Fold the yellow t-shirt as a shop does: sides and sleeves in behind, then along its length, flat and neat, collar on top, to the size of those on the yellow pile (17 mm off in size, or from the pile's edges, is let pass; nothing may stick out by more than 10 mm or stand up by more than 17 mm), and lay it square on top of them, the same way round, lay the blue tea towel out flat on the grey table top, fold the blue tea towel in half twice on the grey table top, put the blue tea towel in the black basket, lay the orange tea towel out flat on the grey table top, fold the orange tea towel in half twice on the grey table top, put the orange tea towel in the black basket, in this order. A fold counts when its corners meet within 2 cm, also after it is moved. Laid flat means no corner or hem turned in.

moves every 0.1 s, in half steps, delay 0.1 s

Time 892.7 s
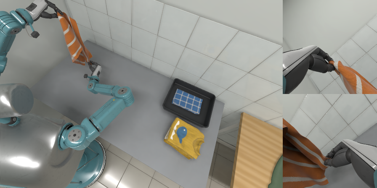C562 R415691414430503571571500570000t516539626i522552626m504548626e486664332 L398604416538567564465574443000t515457625i524446626m504457624e318639361

Rt502522491i498485494m501492496
hold
hold
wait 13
B498498499
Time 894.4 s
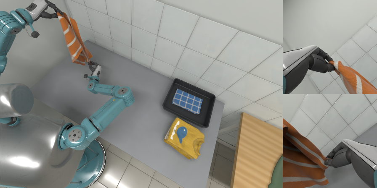C562 R415691414430503571571500570000t515540625i519552626m504547625e486664332 L398604416538567564465574443000t515457625i524446626m504457624e318639361

B491495494
B482489488
B472484482
B464479476
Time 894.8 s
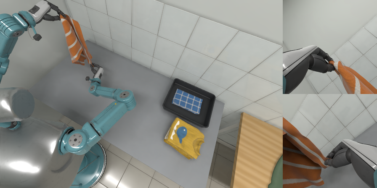C562 R421692408432504573573500568000t515540625i519552626m504547625e490664326 L405604410540567563464574444000t515457625i524446626m504457624e322639358

B457475471
B451472468
B447470465
B444469463
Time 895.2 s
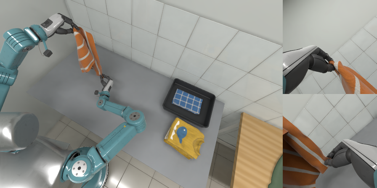C562 R444692381439503579579500561000t515540625i519552626m504547625e504664296 L428604386546567559459574447000t515457625i524446626m504457624e339639342

B444468462
B445469463
B447470465
B451472468
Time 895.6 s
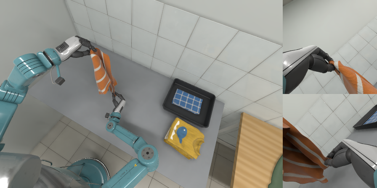C562 R469691346448503586586500552000t515540625i519551626m504547625e518664254 L454604352552567553453574453000t515457625i524446626m504457624e360639319

B456476471
R500502502 B463480475
B472484481
B481488487
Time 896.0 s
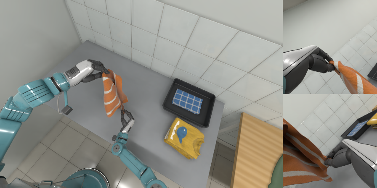C562 R485691318456503590590500544000t515540625i519551626m504547625e526664220 L470603325556567549449575457000t515457625i524446626m504457624e375639299

B490494493
hold
hold
hold
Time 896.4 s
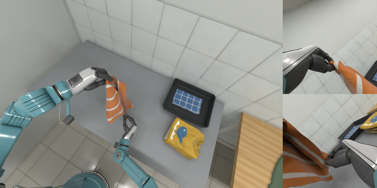C562 R488692312457503590590500543000t515540625i519551626m504547625e528664210 L473604319557567548448574458000t515457625i524446626m504457624e379639293

hold
hold
hold
hold
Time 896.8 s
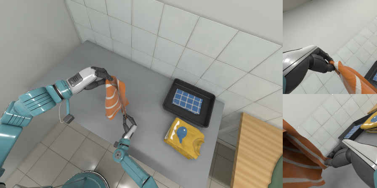C562 R488692312457503590590500543000t515540625i519551626m504547625e528664211 L473604319557567548448574458000t515457625i524446626m504457624e379639293

hold
hold
hold
hold
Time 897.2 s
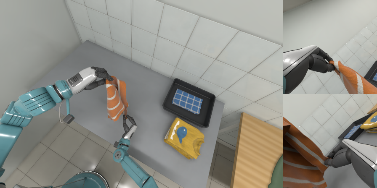C562 R488692312457503590590500543000t515540625i519551626m504547625e528664210 L473604319557567548448574458000t515457625i524446626m504457624e379639293

hold
hold
hold
hold
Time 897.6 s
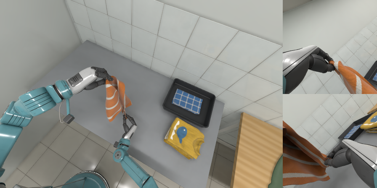C562 R488692312457503590590500543000t515540625i519551626m504547625e528664210 L473604319557567548448574458000t515457625i524446626m504457624e379639293

hold
hold
hold
hold
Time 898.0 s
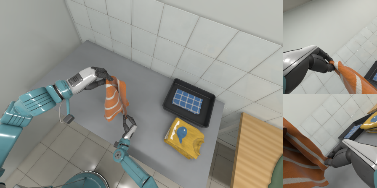C562 R488692312457503590590500543000t515540625i519551626m504547625e528664210 L473604319557567548448574458000t515457625i524446626m504457624e379639293

hold
hold
hold
hold
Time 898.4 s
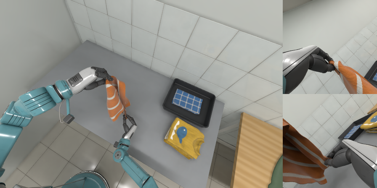C562 R488692312457503590590500543000t515540625i519551626m504547625e528664210 L473604319557567548448574458000t515457625i524446626m504457624e379639293

hold
hold
hold
hold
